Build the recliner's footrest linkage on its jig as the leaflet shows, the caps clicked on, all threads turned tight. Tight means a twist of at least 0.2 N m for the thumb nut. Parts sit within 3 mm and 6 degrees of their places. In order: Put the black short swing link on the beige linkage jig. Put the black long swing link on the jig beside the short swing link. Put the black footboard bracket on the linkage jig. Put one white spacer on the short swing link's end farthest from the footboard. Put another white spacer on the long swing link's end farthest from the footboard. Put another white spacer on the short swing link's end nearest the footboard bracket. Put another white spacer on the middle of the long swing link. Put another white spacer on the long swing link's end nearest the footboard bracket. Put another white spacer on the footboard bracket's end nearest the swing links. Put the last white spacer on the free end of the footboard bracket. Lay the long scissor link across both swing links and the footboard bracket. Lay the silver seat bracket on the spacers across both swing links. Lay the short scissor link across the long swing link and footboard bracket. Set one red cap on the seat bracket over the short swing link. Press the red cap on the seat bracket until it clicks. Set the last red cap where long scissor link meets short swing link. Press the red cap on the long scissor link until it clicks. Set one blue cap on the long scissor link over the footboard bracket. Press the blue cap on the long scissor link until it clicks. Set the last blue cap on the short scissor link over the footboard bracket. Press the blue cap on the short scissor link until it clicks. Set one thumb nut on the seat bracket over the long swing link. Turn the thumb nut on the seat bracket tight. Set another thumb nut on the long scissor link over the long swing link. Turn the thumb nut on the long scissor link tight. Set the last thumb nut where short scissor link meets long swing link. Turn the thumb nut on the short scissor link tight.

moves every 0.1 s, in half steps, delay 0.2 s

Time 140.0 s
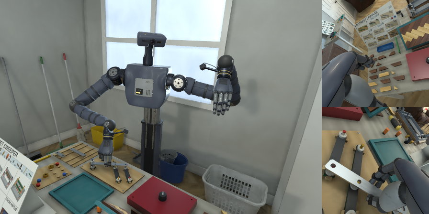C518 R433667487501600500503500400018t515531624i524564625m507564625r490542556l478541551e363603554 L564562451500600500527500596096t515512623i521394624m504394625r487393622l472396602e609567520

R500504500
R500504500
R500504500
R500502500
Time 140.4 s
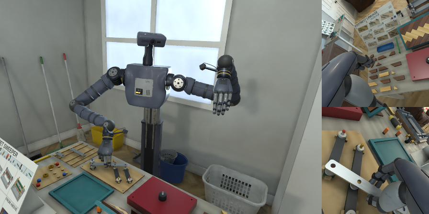C518 R433668487502600500503500400018t515531624i524564625m507564625r490542556l478541551e363604555 L564562451500600500527500596096t515512623i521394624m504394625r487393622l472396602e609567520

hold
hold
R500496502
R500494502500498500500
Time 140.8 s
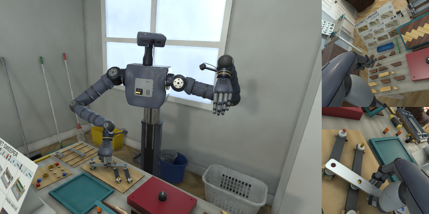C518 R433668487502600500503500400018t515531624i524564625m507564625r490542556l478541551e363604555 L564562451500600500527500596096t515512623i521394624m504394625r487393622l472396602e609567520

R498496502500494500500
R498498500500494500500
R500500500500504500500
R502500500500512500500
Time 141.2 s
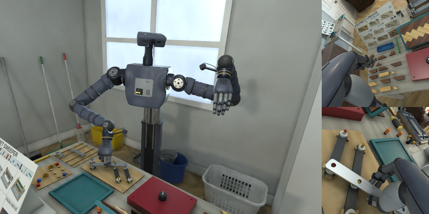C518 R432668487502600500506500400018t515531624i524564625m507564625r490542556l478541551e363603555 L564562451500600500527500596096t515512623i521394624m504394625r487393622l472396602e609567520

R502500500500502500500
R502500502500490500500
R500500502500498500500e496494496
R498500502500510500500
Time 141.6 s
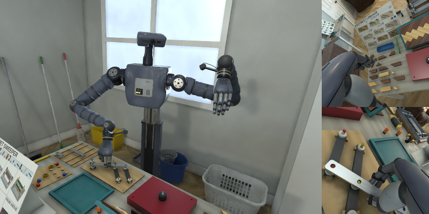C518 R433668487502600500505500400018t515531624i524564625m507564625r490542556l478541551e363603555 L564562451500600500527500596096t515512623i521394624m504394625r487393622l472396602e609567520

R500500500500506500500
R500500500500496500500
hold
hold
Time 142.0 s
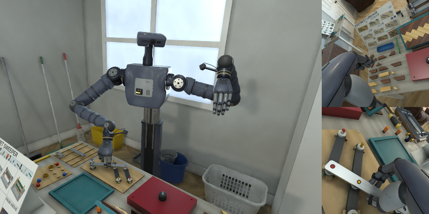C518 R433668488502600500503500400018t515531624i524564625m507564625r490542556l478541551e363604554 L564562451500600500527500596096t515512623i521394624m504394625r487393622l472396602e609567520

hold
R500494500
R500488500
R500486500
R500488500
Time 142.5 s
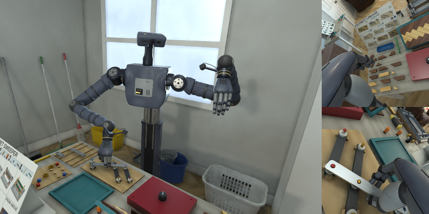C518 R432667488502600500503500400018t515531624i524564625m507564625r490542556l478541551e363603554 L564562451500600500527500596096t515512623i521394624m504394625r487393622l472396602e609567520

hold
hold
hold
R500502500502500500500
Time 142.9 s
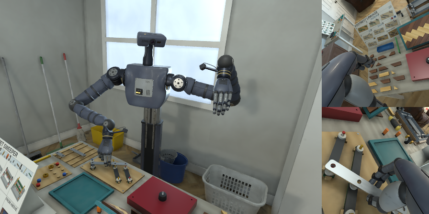C518 R432666488502600500503500400018t515531624i524564625m507564625r490542556l478541551e363603554 L564562451500600500527500596096t515512623i521394624m504394625r487393622l472396602e609567520

R500508500502500498500
R500508498
R500506500
R500502500500494500500
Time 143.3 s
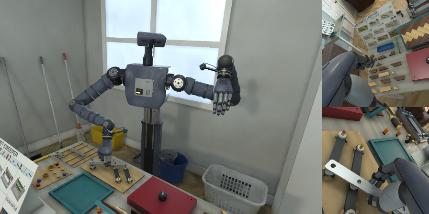C518 R432667487503600501503501400018t515531624i524564625m507564625r490542556l478541551e363603554 L564562451500600500527500596096t515512623i521394624m504394625r487393622l472396602e609567520

R498500500500492500500
R498500498500504500500
R502500500500514500500
R504500500500502500500
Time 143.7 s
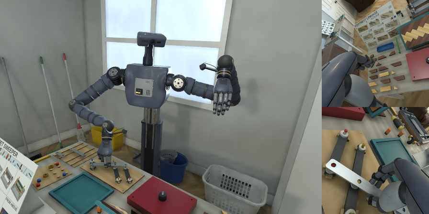C518 R432668487503600501504501400018t515531624i524564625m507564625r490542556l478541551e363603554 L564562451500600500527500596096t515512623i521394624m504394625r487393622l472396602e609567520

R502500502500490500500
R498500504500498500500
R498500504500512500500
R500500500500506500500
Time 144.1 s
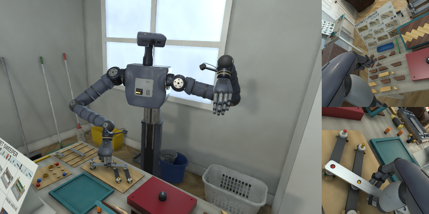C518 R433668487502600501505501400018t515531624i524564625m507564625r490542556l478541551e363603555 L564562451500600500527500596096t515512623i521394624m504394625r487393622l472396602e609567520

R500500500500496500500
hold
R500500500500498500500
hold
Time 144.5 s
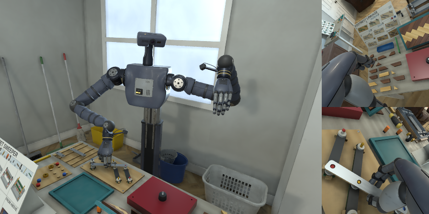C518 R432668487502600501502501400018t515531624i524564625m507564625r490542556l478541551e363604555 L564562451500600500527500596096t515512623i521394624m504394625r487393622l472396602e609567520

R500498500
R500498500
R500502500498500498500
R500508500
R498508502
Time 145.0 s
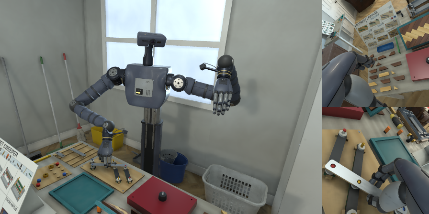C518 R433669487503600501503501400018t515531624i524564625m507564625r490542556l478541551e363604555 L564562451500600500527500596096t515512623i521394624m504394625r487393622l472396602e609567520

R500506500e500498496
R500506500e500496496
R500504500
hold
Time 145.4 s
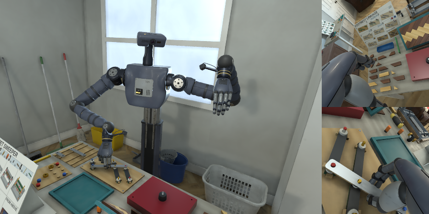C518 R432670487503600500503500400018t515531624i524564625m507564625r490542556l478541551e363604555 L564562451500600500527500596096t515512623i521394624m504394625r487393622l472396602e609567520

R500500500
R500500500
hold
Rt501509498i500496499m499496499l500501500
Rt500503500i500499500m500499500l500501500
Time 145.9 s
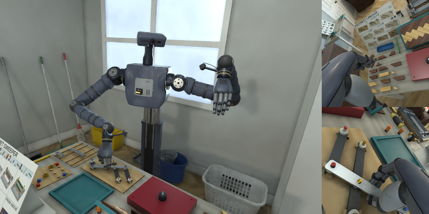C518 R432671487503600500503500400018t515531624i524564625m506564625r490542556l478542551e364604555 L564562451500600500527500596096t515512623i521394624m504394625r487393622l472396602e609567520

Rt500499500i500501500m500501500l500499500
Rt500498500i500502500m500502500l500499500
Ri500502500m500502500
Rt500499500
hold
Rt500499500r500500503l500500503
R500498500r500499504l501499503
R500486500t500499500r500498507l501499506
R496472502
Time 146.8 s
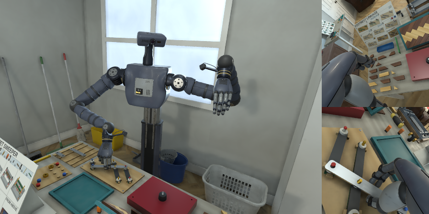C518 R432671487503600500503500400023t515528625i524566625m507566625r490542558l478541553e363604555 L564562451500600500527500596096t515512623i521394624m504394625r487393622l472396602e609567520

R480464508500502500500r500499505l501499504
R460466514500506500500r500500502l500500502
R432478523500512500500r500500502
R410490533500518500500l500500501e456456558
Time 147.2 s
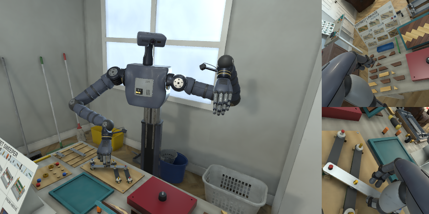C518 R428664489503600500501500400024t514527625i524566625m507566625r490540565l479539559e359600558 L564562451500600500527500596096t515512623i521394624m504394625r487393622l472396602e609567520

R398496537500522502500e456448564
R396498537500522502500
R396500537500520500500
R396502537502520500500
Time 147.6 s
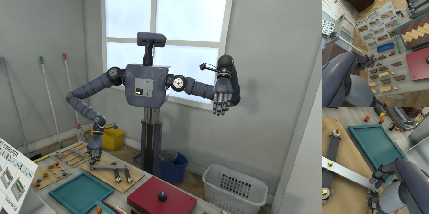C518 R407662496502600499486500401024t514527624i524566625m507566625r490540566l478539559e350589572 L564562451500600500527500596096t515512623i521394624m504394625r487393622l472396602e609567520

R396500535502522502500
R396500535500522502500
R396498535500522502500
R396500537502522502500
